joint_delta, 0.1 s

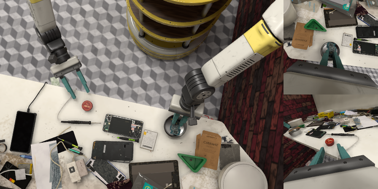R joints 40 62 5 93 91 52 20, 708 -309 23, 72 55 -41, 61 -79 0, 50. L joints 19 52 34 97 100 -32 60, 741 102 84, 42 -3 -91, -8 -100 -1, 18. Camera 778 -36 1047, -11 -2 -99, -21 98 0

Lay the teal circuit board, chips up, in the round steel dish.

L498513487500479516519498
